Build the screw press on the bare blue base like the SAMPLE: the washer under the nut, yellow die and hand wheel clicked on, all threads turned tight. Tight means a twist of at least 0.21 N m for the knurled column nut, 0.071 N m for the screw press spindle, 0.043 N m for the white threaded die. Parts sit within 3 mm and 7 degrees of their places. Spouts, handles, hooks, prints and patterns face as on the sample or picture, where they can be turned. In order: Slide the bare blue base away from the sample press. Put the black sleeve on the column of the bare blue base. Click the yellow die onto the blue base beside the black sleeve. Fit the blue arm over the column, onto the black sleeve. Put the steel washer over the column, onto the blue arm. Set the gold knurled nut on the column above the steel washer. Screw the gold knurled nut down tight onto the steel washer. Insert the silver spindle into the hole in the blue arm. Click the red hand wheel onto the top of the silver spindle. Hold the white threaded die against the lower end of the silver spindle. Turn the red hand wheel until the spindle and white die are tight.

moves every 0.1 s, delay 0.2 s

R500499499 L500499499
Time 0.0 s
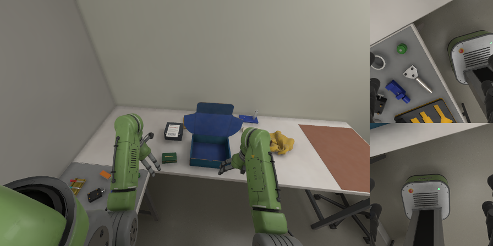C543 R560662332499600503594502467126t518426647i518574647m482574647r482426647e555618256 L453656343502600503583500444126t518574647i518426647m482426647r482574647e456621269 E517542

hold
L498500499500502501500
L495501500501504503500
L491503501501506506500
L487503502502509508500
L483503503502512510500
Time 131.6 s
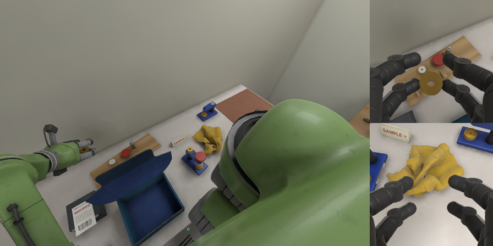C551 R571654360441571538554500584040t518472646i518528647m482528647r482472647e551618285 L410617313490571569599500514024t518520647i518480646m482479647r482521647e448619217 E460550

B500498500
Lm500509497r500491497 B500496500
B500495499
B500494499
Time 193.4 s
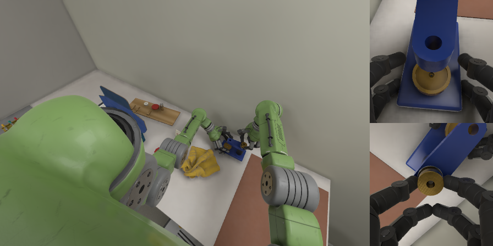C552 R583672345500600500503500600025t519479647i518520647m482508643r482494642e564600271 L563694355569562463453500412060t518538647i518463646m482456647r482543647e489631311 E539551

R496499491500556500500
R494499492500555500500
R493499494500555500500
R492499495500555500500
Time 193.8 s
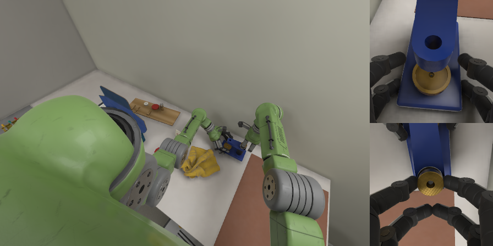C552 R581672342500600500575500566025t518479647i518520647m482508643r482494642e563597268 L563694355569562463453500412060t518538647i518463646m482456647r482543647e489631311 E539551

R492499497500555500500
R491499499500556500500
R491499500500556500500
R492499502500555500500
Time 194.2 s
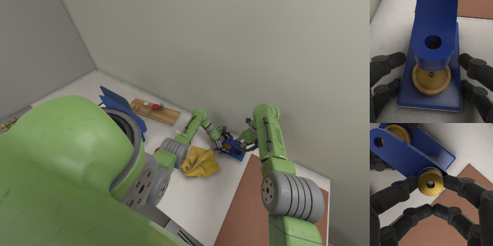C552 R578672341500600500600500490025t518479647i518520647m482508643r482494642e561598267 L563694355569562463453500412060t518538647i518463646m482456647r482543647e489631311 E539551

R493499503500551500500t500510496i500488496m500498499
R495499502501533500500t500503499i500496499m500499500r500501500
R498499500501513500500t500499500i500501500m500501500r500499500
Rt500498500m500502500
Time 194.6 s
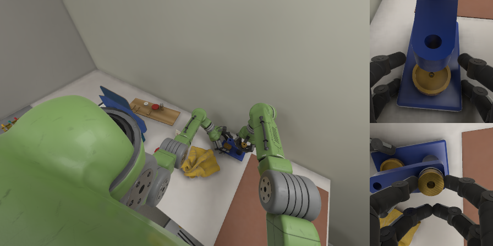C552 R575672342500600500571500430025t518480647i518521647m482508643r482494642e560597267 L563694355569562463453500412060t518538647i518463646m482456647r482543647e489631310 E539551

Rt500498500i500501500m500502500r500498500
Rt500497500i500502500m500503500r500497500
Rt500495500i500505499m500509501r500491501
Rm500513503r500486503
Rt500498500m500513503r500486504
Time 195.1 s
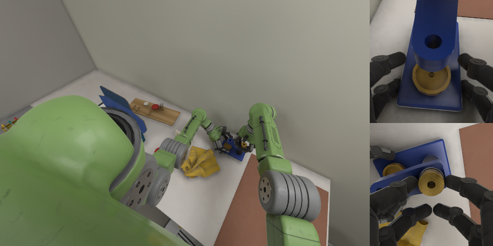C552 R575672342500600500569500428031t518476647i518523647m482510643r482491642e560597267 L563694355569562463453500412060t518538647i518463646m482456647r482543647e489631310 E539551

Ri500501500r500489503
Rm500505501r500493501
Rm500503501
Rr500498500
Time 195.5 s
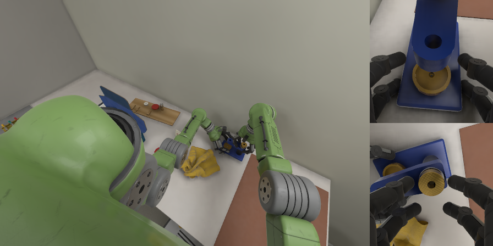C552 R575672342500600500570500428038t518473647i518527647m482524646r482477646e560597267 L563694355569562463453500412060t518538647i518463646m482456647r482543647e489631310 E539551

hold
Rm500501500
R500499498500496500500e501504501
R503499497500477500500
R506500495500457500500
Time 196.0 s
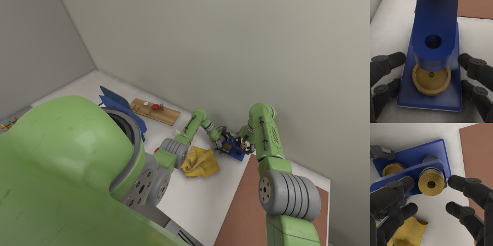C552 R575672342500600500570500429038t518473647i518527647m482526647r482474646e560598267 L563694355569562463453500412060t518538647i518463646m482456647r482543647e489631310 E539551

R507499495500447500500
R508499496500444500500
R508499498500444500500
R508499500500445500500
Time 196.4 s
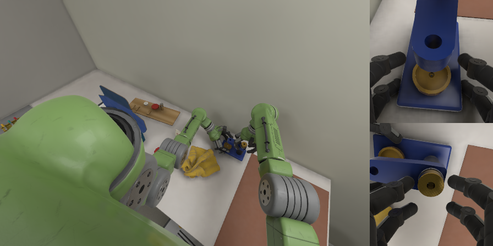C552 R577672341500600500599500483038t518473647i518527647m482526647r482474646e561601266 L563693355569562463453500412060t518538647i518463646m482456647r482543647e489631310 E539551

R508499502500444500500
R507499503500444500500
R505499504500444500500
R504499506500444500500
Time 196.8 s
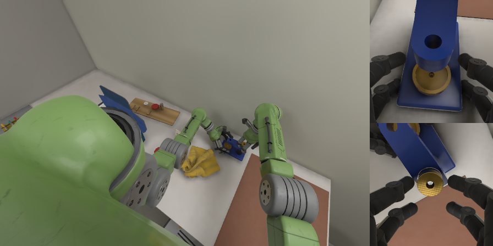C552 R581672342500600500579500561038t518473647i518527647m482526647r482474646e562603267 L563693355569562463453500412060t518538647i518463646m482456647r482543647e489631310 E539551

R503499507500445500500
R501499507501445500500
R499499507501444500500
R497499506500444500500
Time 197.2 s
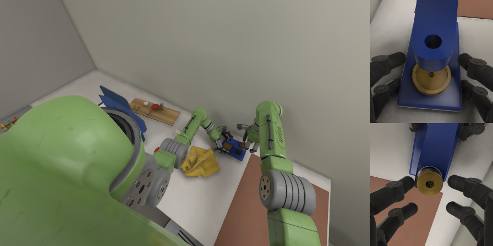C552 R583672345500600500509500600038t518473647i518527647m482526647r482474646e563604271 L563693355569562463453500412060t518538647i518463646m482456647r482543647e489631310 E539551

R496499506500445500500
R494499505500445500500
R493499504500444500500
R492499502500444500500
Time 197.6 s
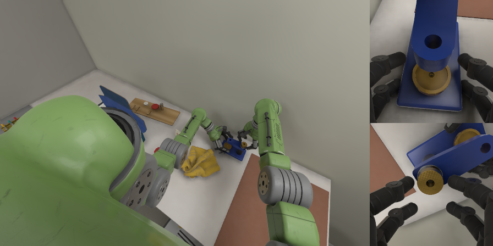C552 R582672349500600500433500575038t518473647i518527647m482526647r482474646e563605273 L563693355569562463453500412060t518538647i518463646m482456647r482543647e489631310 E539551

R492499501500445500500
R491499499500445500500
R491499497500444500500
R491499495500444500500t500504500i500497500m500497500r500502501
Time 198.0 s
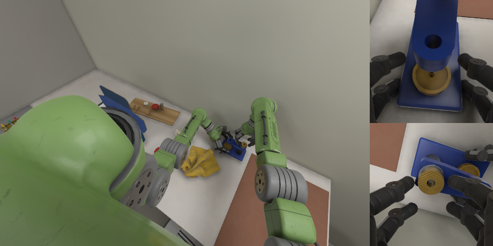C552 R578672350500600500400500502038t518473647i518527647m482526647r482474646e561607274 L563693355569562463453500412060t518538647i518463646m482456647r482543647e489631310 E539551

R492499493500445500500t500506500i500495500m500495500r500504501
R494499493500448500500t500506499i500495500
R497500495500467500500t500506500i500495500m500495500r500506500
R499499498500492500500i500495500m500495500r500506500
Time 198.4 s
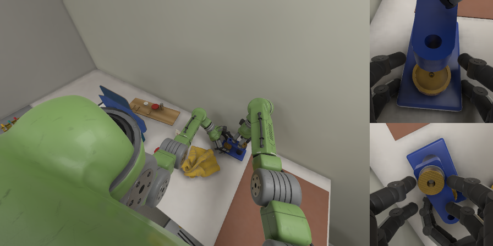C552 R575672349500600500431500428031t518477647i518524647m482523647r482476647e560611272 L563693355569562463453500412060t518538647i518463646m482456647r482543647e489631310 E539551

R502499501500521500500t500501499i500497499m500498499r500503499
R505500503500543500500t500505498i500491497m500494498r500507497
R507499503500552500500t500509496i500486495m500489496r500511495
R508499502500554500500t500511496i500484494m500488495r500512495
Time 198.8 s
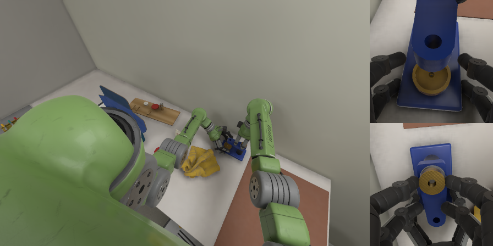C552 R575672349500600500429500430027t518479647i518523647m482519646r482482647e560609273 L563693355569562463453500412060t518538647i518463646m482456647r482543647e489631310 E539551

R508498500501555500500i500483495m500490497r500510497
R508498499501555500500t500511497r500505499
R508499497500554500500m500498500
R507499495500554500500
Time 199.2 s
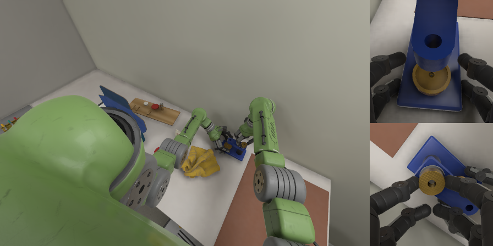C552 R578672350500600500400500503025t518480646i518521646m482507642r482493642e562605274 L563693355569562463453500412060t518538647i518463646m482456647r482543647e489631310 E539551

R506499494500554499500
R505499493500555500500
R504499492500555500500
R502499491500555500500
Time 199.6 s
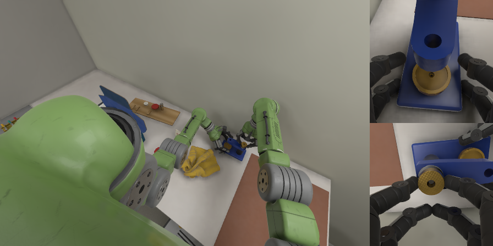C552 R582672349500600500432500573025t518480647i518521647m482507642r482493642e563602273 L563693355569562463453500412060t518538647i518463646m482456647r482543647e489631310 E539551

R500499490501555500500t501511496i500487496m500499500r500501500
R498500490501555500500t501512495i500486495m500498499r500502499
R496499491500554500500m500499499r500501499
R495499492500554500500i500487495
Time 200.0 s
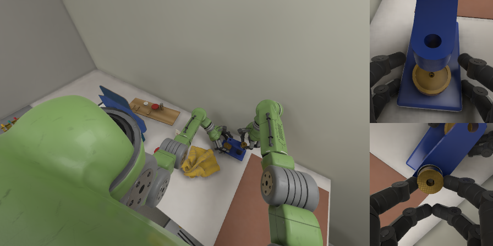C552 R583672345500600500506500600025t517479647i518520647m482507643r482493643e563601270 L562693355569562463453500412060t518538647i518463646m482456647r482543647e489631310 E539551

R495499492500555500500i499486495r500502499
R494499493500552500500t501510497i500490497r500501500
R497500495500533500500t500503499i500496499
Rt500499500i500501500m500501500r500499500
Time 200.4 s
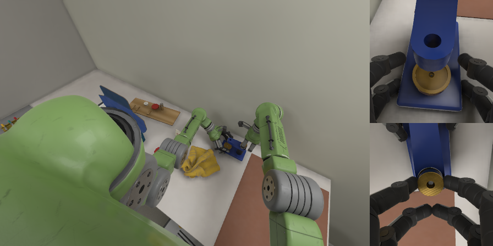C552 R581672342500600500576500565025t518479647i518520646m482507642r482493642e562598267 L563693355569562463453500412060t518538647i518463646m482456647r482543647e489631310 E539551

R500499498t500498500i500501500r500499500
Rt500498500i500502500m500502500r500498500
Rt500498500i500502500m500503500r500497500
Rt500495500i500505500m500509502r500491502
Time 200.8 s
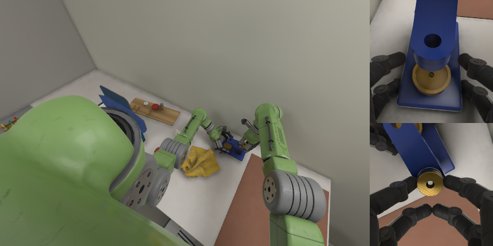C552 R581672342500600500587500550029t518477647i518522647m482509642r482492642e562597267 L563693355569562463453500412060t518538647i518463646m482456647r482543647e489631310 E539551

Ri500504500m500513503r500486503
Rt500498500m500513503r500486503
Rm500510503r500490503
Rr500494502
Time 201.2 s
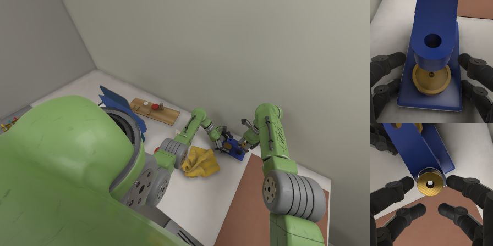C552 R581672342500600500587500550038t518472647i518526647m482520645r482480645e562597267 L563693355569562463453500412060t518538647i518463646m482456647r482543647e489631310 E539551

Rt501501500m500503501
Rm500502500r500498500
hold
Rm500501500
R500500499500498500500i500501500m500501500r500499500
R502500500500484500500
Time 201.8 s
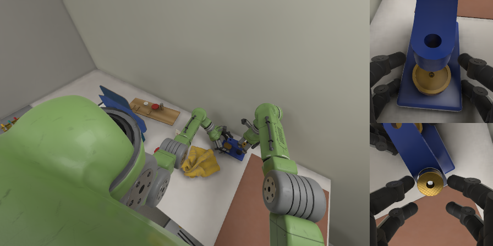C552 R580672342500600500587500550037t519473647i518526647m482526646r482474647e562597267 L563693355569562463453500412060t518538647i518463646m482456647r482543647e489631310 E539551

R503500502500469500500
R503499503500462500500
R503499503500461500500t500504500i500497500m500498500r500503500
R503499503500461500500t500509500i500491500m500492500r500508500
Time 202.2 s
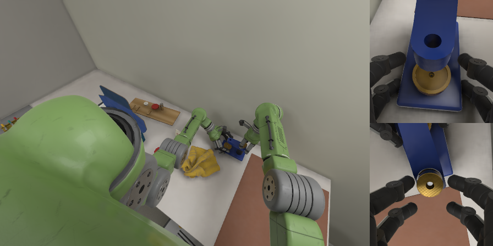C552 R582672343500600500562500578038t519473647i518527647m482527646r482474647e563598268 L563693355569562463453500412060t518538647i518463646m482456647r482543647e489631310 E539551

R502500503500463500500t500512500i500487500m500488500r500512500
R501499502500476500500t500503500i500493500m500489500r500507500
Rt500510496i500488495m500490496r500511496
Rt499524488i500470483m500475486r500526485
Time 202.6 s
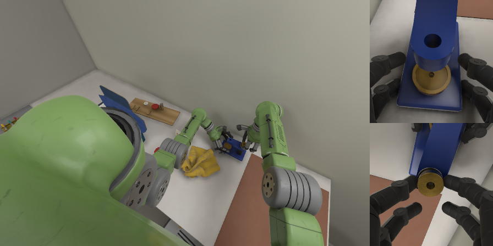C552 R582672345500600500518500598026t519479648i518521648m482517647r482483647e563599270 L563693355569562463453500412060t518538647i518463646m482456647r482543647e489631310 E539551

Rt499535479i500456470m500464474r500539473
Rt499532482i500459474m500473482r500528481
R501498498501503500500t500534480i500456471m500474482r500526482
R500497497501515500500t500533481m500474483
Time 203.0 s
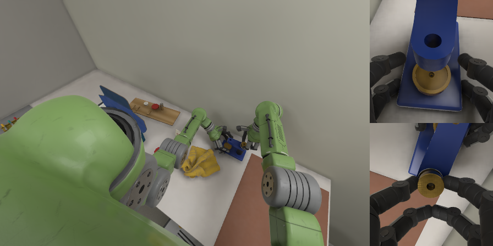C552 R582673345500600499517501599023t518481646i518520646m482505640r482496640e564599270 L563693355569562463453500412060t518538647i518463646m482456647r482543647e489631310 E539551

R500497495500528500500
R499497494500536499500
R497497494501538499500
R497497494501536500500
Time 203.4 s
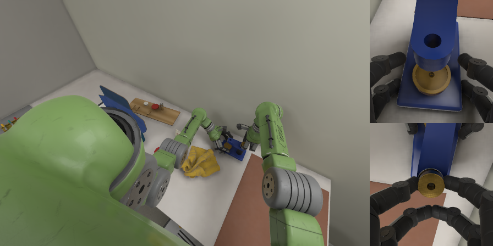C552 R582673343500600499549501587023t518481646i518520646m482505640r482496640e563598269 L563693355569562463453500412060t518538647i518463646m482456647r482543647e489631310 E539551

R498498495500532500500
R500498494500526500500
R501498494500519500500t500523489i500465481m500480489r500520488
R503498493499510500500t499506498i500488496m500493497r500507497 Lr500456488
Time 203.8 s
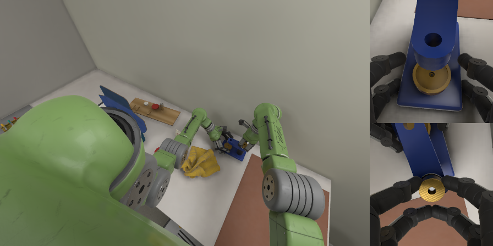C552 R580672342500600500582500557017t519485644i518518645m482505640r482496640e562597267 L563693354569562463453500412060t518538647i518463646m482457647r482544647e490631309 E539551

Rt499490503i500509503m500501500r500500501
R505499492499501499500t499490503i500510503r500499500
Rt499492502i500509502m500501500r500499500e500527495
Rt499498500i500504500m500501499r500498499e500526496
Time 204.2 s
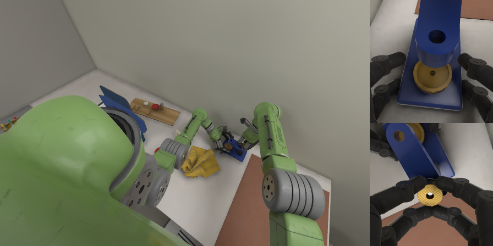C552 R580672342500600500587500550022t519481645i518518646m482508641r482494641e562597267 L563693354569562463453500412060t518538647i518463646m482457647r482544647e489631309 E539551

R500500497t499496500i500507500m500508501r500492501
Rt499494500m500513504r500486504
Rt499493500i500504500m500514505r500485505
Rt500497500m500511504r500488504
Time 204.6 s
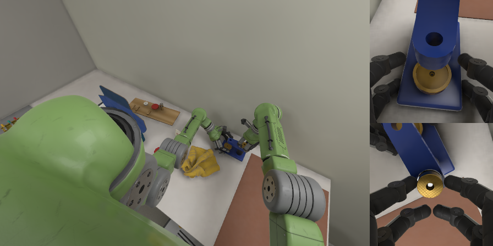C552 R580672342500600500587500550034t518475646i518525646m482514642r482487642e562597267 L563693355569562463453500411060t518538647i518463646m482456647r482544647e489631310 E539551

Rt500501500m500507502r500492502
Rm500505501r500495501
Rt500501501m500503501r500497501
hold
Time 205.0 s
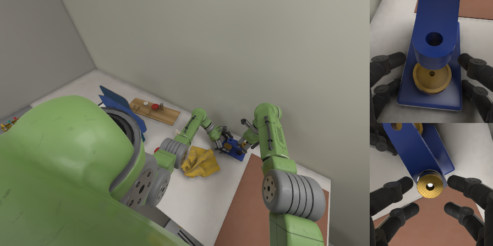C552 R580672342500600500587500550037t518473646i518527646m482525646r482474646e562597267 L563693355569562463453500412060t518538647i518463646m482456647r482544647e489631310 E539551

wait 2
R502500499500482500500
R504500500500464500500t500503500i500498500m500498500r500503500
R505499502500457501500t500509500i500492500m500492500r500508500
R504499503500459501500t500513500i500489500m500488500r500512500
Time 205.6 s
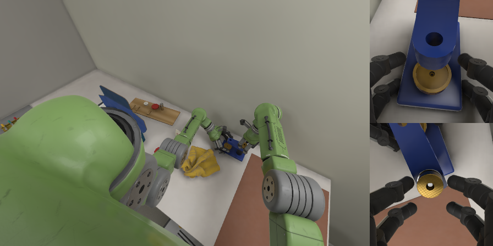C552 R581672342500600500571500570037t518473647i518526646m482526646r482474647e562598268 L563693355569562463453500412060t518538647i518463646m482456647r482544647e489631310 E539551

R502499502501474500500t500505500i500495500m500495500r500505500
Rt500510495i500488495m500488495r500512495
Rt500523488i500470485m500473485r500527485
R501499498500500500500t500530484i500461477m500465478r500535478
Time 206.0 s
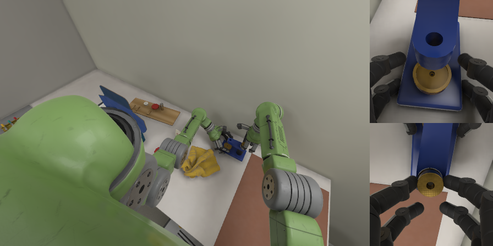C552 R582672343500600500539500592026t518479647i518521647m482517646r482484646e563599269 L563693355569562463454500411060t518538647i518463646m482456647r482544647e489631310 E539551

Rt500525488i500466482m500479488r500521488
R500498498500503500500t500527486i500462479m500479488r500521488
R499498496500516500500t500530483i500459474m500476484r500525484
R498498494500529500500t500532482i500457472m500474482r500527482
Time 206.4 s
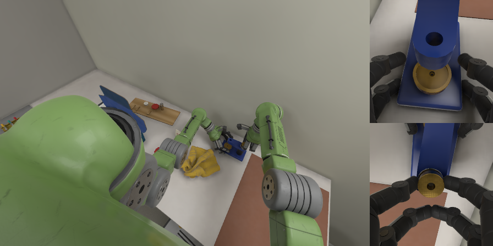C552 R582673343500600500540500592023t518481646i518520645m482505640r482495640e563599269 L563693355569562463454499411060t518538647i518463646m482457647r482544647e489631310 E539551

R498498494501535500500m500474483
R496498495501535500500t501531483i500457473r500526482
R497498495500528500500
R500498495499520500500t500524489i500466482m500480488r500520488
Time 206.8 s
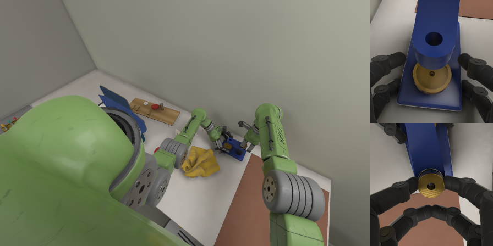C552 R581672342500600500576500565022t518481645i518519645m482505640r482495640e562598267 L563693355569562463453499411060t518538647i518463646m482456647r482544647e489631310 E539551

R501498495500511500500t499508498i500487496m500493497r500508497
Rt499498500i500501500m500500501r500500501e501527498
Rt499498500i500502500m500501500r500499500e501527499
Rt500498500i500503500m500501499r500499499
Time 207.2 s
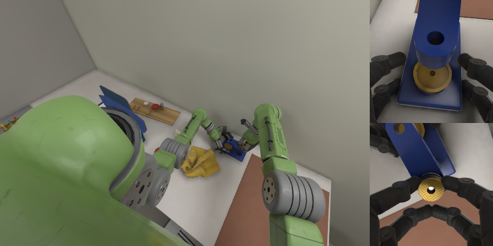C552 R580672341499600501587500549023t518480646i518519646m482506641r482494641e562597266 L563693354569562463453500412060t518538647i518463646m482456647r482544647e489631310 E539551

Rt500499500i500502500m500501499r500498499
Rt500495500i500505500m500508501r500492501e501526501
Rt500494500i500506500m500513504r500486504e501526501
R500499499i500504501m500515505r500485505
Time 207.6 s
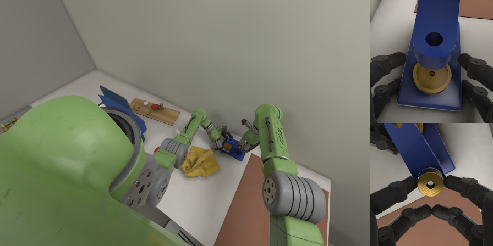C552 R580672341500600500587500549031t518476646i518523646m482509641r482491641e562598266 L563693355569562463453500412060t518538647i518463646m482456647r482544647e489631310 E539551

Rt500499501m500512504r500488504
Rm500508502r500492502
hold
Rm500503501
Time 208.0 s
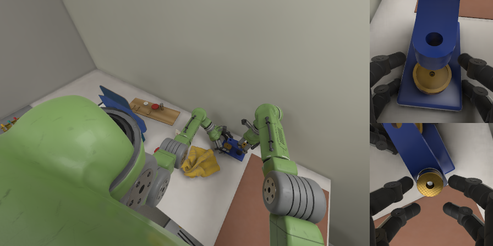C552 R580672341500600500587500549039t518472647i518527647m482524646r482476646e562597266 L563693355569562463453500412060t518538647i518463646m482456647r482544647e489631310 E539551

hold
hold
R502500500500481500500
R504500502500461500500t500504500i500497500m500497500r500502501
R504499504500453500500t500509500i500491500m500492500r500507501
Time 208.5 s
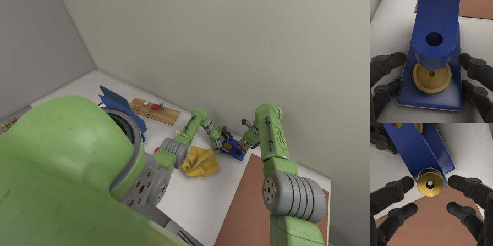C552 R581672341500600500581500558038t518473647i518527647m482527647r482474646e562598267 L563693355569562463453500412060t518538647i518463646m482456647r482544647e489631310 E539551

R503499504500456500500t500512500i500487500m500488500r500511500
R502499502500473500500t500504499i500494499m500494499r500506499
R501499500500490500500t500514494i500481492m500481492r500519492
R501499498t500527486i500464479m500468481r500533481
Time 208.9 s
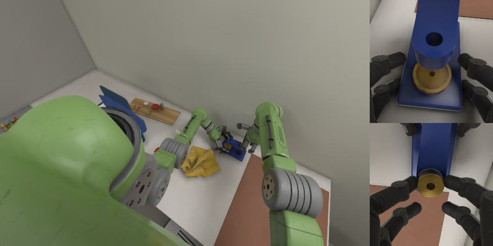C552 R582672344500600500536500593026t518479648i518521648m482518647r482482647e563599269 L563693355569562463453500411060t518538647i518463646m482456647r482544647e489631310 E539551

Rt500534480i500455470m500462473r500539473e499523498
Rm500473481r500527481
Rt500536480i500453469m500471481r500529480
R501497498501502499500t499535481r500529481
R501497497501508499500
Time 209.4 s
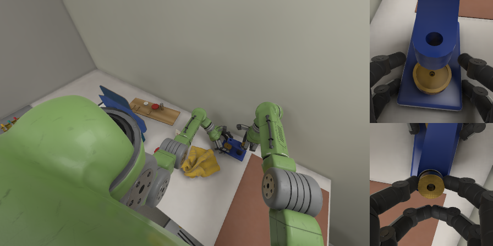C552 R582673343500600499535501594022t519481646i518520646m482505639r482495640e563599269 L563693355569562463454499411060t518538647i518463646m482457647r482544647e489631310 E539551

R500498496501515500500
R500498495500520500500
R500498495500521500500
R500498495500521500500
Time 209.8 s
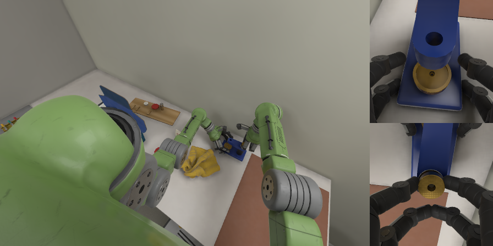C552 R582673343500600500548500588022t517481646i518520646m482505640r482495641e563599268 L563693355569562463454499411060t518538647i518463646m482456647r482544647e489631310 E539551

R500498495500521500500
R499498495500521500500
R500498494500521500500
R501498494500521500500
